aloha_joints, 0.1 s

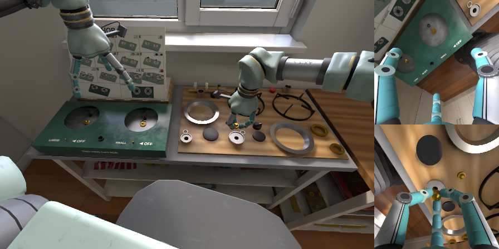R joints 100 13 -110 83 -104 88 -104, 537 -36 99, 0 0 -100, 82 -57 0, 17, tips 0 -17 146, 13 8 146, -15 9 146. L joints 125 64 -104 107 -116 128 -92, 419 370 286, 0 0 -100, 0 -100 0, 142, tips 0 82 147, 71 -41 147, -71 -41 147. Torso joints 312. Base. Head 17 49. Camera 100 25 563, 62 19 -76, 29 -96 0
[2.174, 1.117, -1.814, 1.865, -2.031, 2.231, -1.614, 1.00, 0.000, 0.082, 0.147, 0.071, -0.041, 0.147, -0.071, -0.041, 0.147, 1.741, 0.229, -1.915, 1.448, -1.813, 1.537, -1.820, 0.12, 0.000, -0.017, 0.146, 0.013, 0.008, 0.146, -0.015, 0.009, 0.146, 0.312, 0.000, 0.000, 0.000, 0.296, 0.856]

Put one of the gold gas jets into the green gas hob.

[2.174, 1.117, -1.814, 1.865, -2.031, 2.231, -1.614, 1.00, 0.000, 0.082, 0.147, 0.071, -0.041, 0.147, -0.071, -0.041, 0.147, 1.749, 0.150, -1.936, 1.373, -1.769, 1.524, -2.293, 0.02, 0.000, -0.004, 0.140, -0.001, 0.000, 0.138, 0.001, -0.002, 0.136, 0.312, 0.000, 0.000, 0.000, 0.296, 0.856]
